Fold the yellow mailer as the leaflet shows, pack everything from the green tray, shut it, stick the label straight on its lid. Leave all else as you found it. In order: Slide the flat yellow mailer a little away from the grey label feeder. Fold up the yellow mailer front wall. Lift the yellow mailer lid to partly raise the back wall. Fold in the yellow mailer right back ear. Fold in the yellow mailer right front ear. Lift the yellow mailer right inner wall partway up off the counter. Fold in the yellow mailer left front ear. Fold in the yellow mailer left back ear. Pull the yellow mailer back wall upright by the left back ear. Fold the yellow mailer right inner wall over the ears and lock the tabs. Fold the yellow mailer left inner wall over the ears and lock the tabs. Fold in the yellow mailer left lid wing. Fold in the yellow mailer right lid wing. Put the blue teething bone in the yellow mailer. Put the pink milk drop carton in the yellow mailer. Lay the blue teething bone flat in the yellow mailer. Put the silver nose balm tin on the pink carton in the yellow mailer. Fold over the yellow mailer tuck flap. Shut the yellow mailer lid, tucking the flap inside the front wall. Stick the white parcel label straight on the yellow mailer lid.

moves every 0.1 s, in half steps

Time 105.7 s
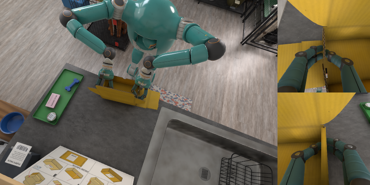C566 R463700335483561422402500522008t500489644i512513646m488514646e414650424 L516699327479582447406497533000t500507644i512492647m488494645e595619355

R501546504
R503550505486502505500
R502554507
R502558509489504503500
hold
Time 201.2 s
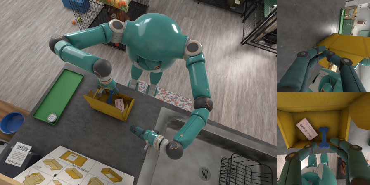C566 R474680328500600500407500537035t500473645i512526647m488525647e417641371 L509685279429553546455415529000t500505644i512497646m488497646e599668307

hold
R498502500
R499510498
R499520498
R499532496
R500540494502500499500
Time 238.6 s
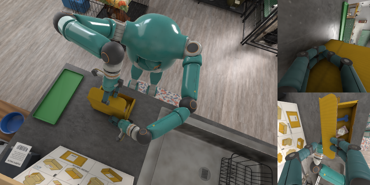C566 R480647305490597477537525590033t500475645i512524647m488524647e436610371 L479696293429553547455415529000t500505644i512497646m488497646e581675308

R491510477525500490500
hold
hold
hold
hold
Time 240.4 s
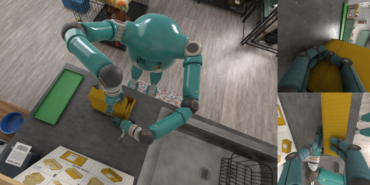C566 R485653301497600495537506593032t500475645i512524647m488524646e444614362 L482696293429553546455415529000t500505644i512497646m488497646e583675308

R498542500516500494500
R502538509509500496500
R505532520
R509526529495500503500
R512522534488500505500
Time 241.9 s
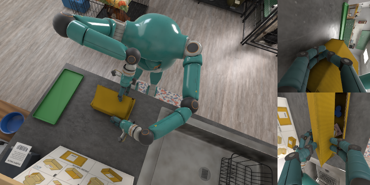C566 R493675319481587455533549581032t500475645i512524646m488524646e435610371 L481696293429553546455415529000t500505644i512497646m488497646e583675308

R504538517465500514500
R504538516466500512500e540494473
R503532513473500510500i500497500
R500524508482500508500
R499514504491500504500
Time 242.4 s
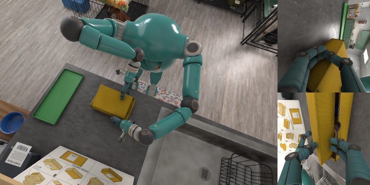C566 R494683323472567431525574562031t500474645i512522646m488522646e444610365 L481696293429553546455415529000t500505644i512497646m488497646e583675308

Rt500506499i500499500m500499500
hold
Ri500501500
Rt500505499
R498504500509500496500t500502500i500501500
R498502500518500492500t500499500m500501500
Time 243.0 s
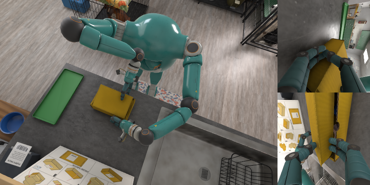C566 R494684324473570434526572565032t500473646i512521646m488521646e444610365 L481696293429553546455415529000t500505644i512497646m488497646e583675308

R498500500528500488500t500498500i500502500m500502500
R498498500536500487500t500497500i500503500m500503500
R499498498539500483500e468508521
R499500498539500483500
R500504500541500484500
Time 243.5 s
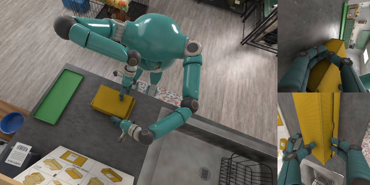C566 R495684324482589457533546582039t500468646i512525646m488525646e436612370 L481696293429553546455415529000t500505644i512497646m488497646e583675308

R500510502541500484500
R500518502537500485500
R500524502533500486500
R502522500521500491500
R502516500511500497500t500501499
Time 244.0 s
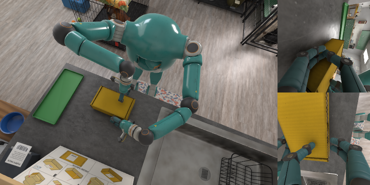C566 R495688325494599486537515591039t500468646i512525646m488525646e433618367 L481696293429553546455415529000t500505644i512497646m488497646e583675308

hold
R500508502502500499500
Rt500503500
hold
R500502502t500504501i500497501m500497501 L503498497
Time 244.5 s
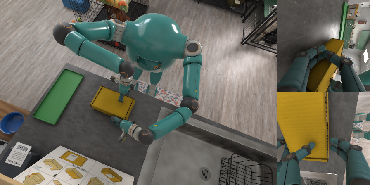C566 R495689326494599487538515591040t500467645i512525646m488525646e433619367 L481696293429553546455415529000t500505644i512497646m488497646e583675308

R501476504t500507501i500501501m500501501 L523488483
R497450503500500500500t500509498i500495499m500495499 L546474466
R469444476489500503500t500519493i500485495m500485495e489480528 L572454454
R433458446477500509500t500528488i500476491m500476491e475490535 L587440450
R412480426470500511500t500499501i500501501m500500501e465506532 L594430454
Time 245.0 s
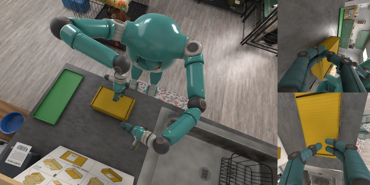C566 R485678318490597476537526589000t500492638i512508641m488508641e430616372 L498685282429553546455415529000t500505644i512497646m488497646e590670307

R405500418468500512500t500490505i500511504m500511504e464518526 L597428461499500498500
R404508416467500514500t500485507 L600432457487498493500
R404508416467502514500 L600442447477494486500
R404508416467502514500 L598452438467492477500
R402510415465500514500e473526516 L598462432457488473500
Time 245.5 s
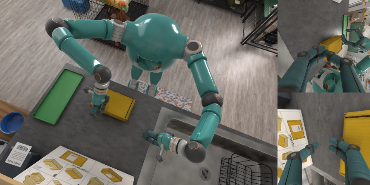C566 R461679297479585452533552579027t500477645i512522646m488522646e421622378 L523670270433567533446426540000t500505644i512497646m488497646e603655307

R402510415465500514500 L596464430454488472500
R404508414465500514500 L594466431456488470500
R404510414465500514500 L576472443463490476500
R402510413465500514500e486534497 L554480460473492483500
R402510413466500512500e492532490 L528492480486496490500
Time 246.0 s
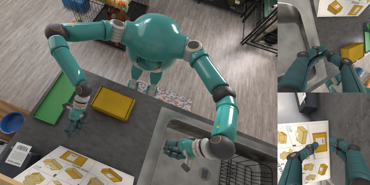C566 R431682271469561427523579556028t500477645i512522646m488522647e415631379 L546662252450587498427459555000t500505644i512497646m488497646e611643310

R408508417466500512500 L508498494
R427508432472500512500
R448508452480500507500 L498502500
R474502473489500503500
hold
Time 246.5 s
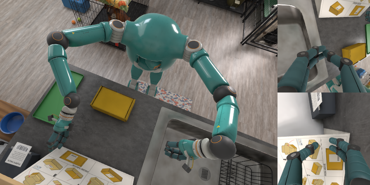C566 R416683258465545418517589541028t500477645i512522646m488522647e415639375 L546662252450587497427460555000t500505644i512497646m488497646e612643311

hold
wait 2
L500500500
B500499500
B498496501
B497491503
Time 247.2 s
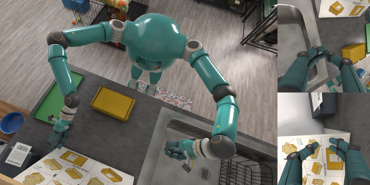C566 R416683258465545418517589541028t500477645i512522646m488522647e414639375 L546662252450587498427460555000t500505644i512497646m488497646e611643311

B495485505
B493480506
B492476507
R498500501 B491473508
B490470509
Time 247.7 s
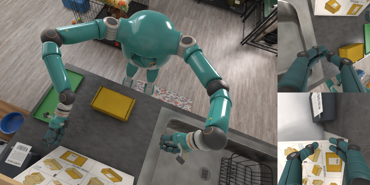C566 R410683262467545417516590542028t500477645i512522646m488522647e406639379 L540662259450587496426460553000t500505644i512497646m488497646e604643319

B489467510
B488465510
B487464510
B487463511
B487463511
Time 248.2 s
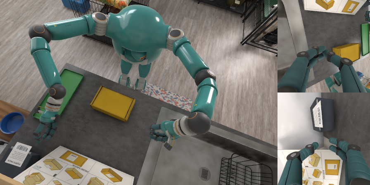C566 R400683268470545416515590542028t500477645i512522646m488522647e391639385 L530662271451587494423460550000t500505644i512497646m488497646e591643333

B488464511
B488465511
B489467510
B490470509
B491473508
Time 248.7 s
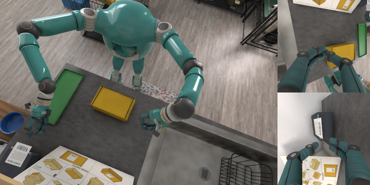C566 R389683273473545415513590543028t500477645i512522646m488522647e376639390 L519662281451587492422460547000t500505644i512497646m488497646e578643346

B492477507
B493481506
B495485504
B497490503
B498495501
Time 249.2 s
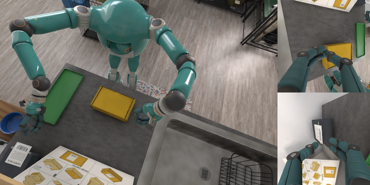C566 R384683276475545414512590543028t500477645i512522646m488522647e368639392 L513662286451587491421460546000t500505644i512497646m488497646e571643352

hold
hold
hold
hold
hold
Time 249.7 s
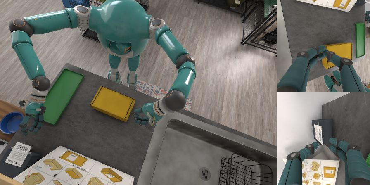C566 R384683276475545414512589543028t500477645i512522646m488522647e368639392 L514662286451587491421460546000t500505644i512497646m488497646e571643352

hold
R500500498
R497504489
R492508475
R487512462
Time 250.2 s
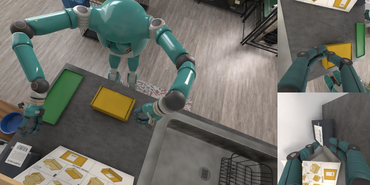C566 R383684273475545414512589543028t500477645i512522646m488522647e369640391 L513662286451587491421460546000t500505644i512497646m488497646e571643352

R485514453498500500500
R484514449
R484514449498502500500
R488510458e530512472
R491508471e524506477
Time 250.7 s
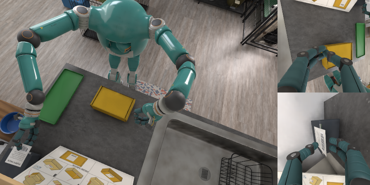C566 R378688260474544414513590542028t500477645i512522646m488522647e376645382 L513662286451587491421460546000t500505644i512497646m488497646e571642352

R494502484
hold
hold
hold
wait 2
Rt500505500i500495500m500495500
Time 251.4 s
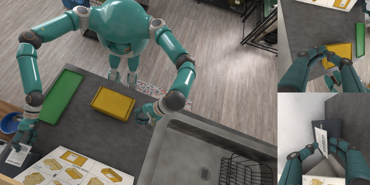C566 R378688259474544414513590542028t500477645i512522646m488522647e378645380 L513662286451587491421460546000t500505644i512497646m488497646e571643352

hold
Rt500505500m500495500
Rt500505500i500495500m500495500
Rt500505500i500495500m500495500
Rt500505500m500495500
